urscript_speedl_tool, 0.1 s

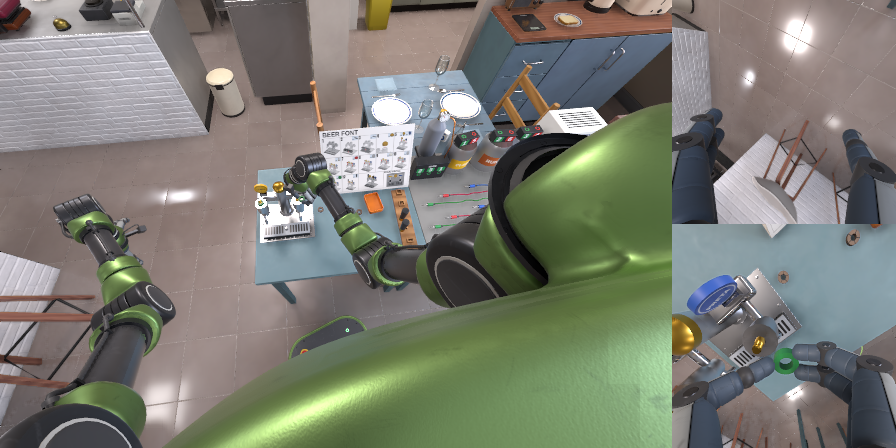R -130 810 515, 3 100 -2, 90 -4 -44, 17, tips 0 -17 129, 12 16 130, -12 17 131. L -687 772 323, -35 88 33, 36 45 -82, 126, tips 0 75 145, 12 -74 147, -12 -74 147. Base. Head -27 63. Camera 1816, 0 89 45, 100 0 0

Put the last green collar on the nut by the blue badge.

speedl(in_tool([0.012, -0.044, 0.018, 0.04, 0.00, 0.27]), a=5) # right
rq_move(251) # right
set_thumb([0.000, 0.000, 0.000]) # right
set_index([0.000, 0.000, 0.000]) # right
set_middle([0.000, 0.000, 0.000]) # right
speedl(in_tool([0.000, 0.000, 0.000, 0.00, 0.00, 0.00]), a=5) # left
rq_move(0) # left
set_thumb([0.000, 0.000, 0.000]) # left
set_index([0.000, 0.000, 0.000]) # left
set_middle([0.000, 0.000, 0.000]) # left
set_base([0.000, 0.000, 0.00])
set_head([0.00, 0.00])
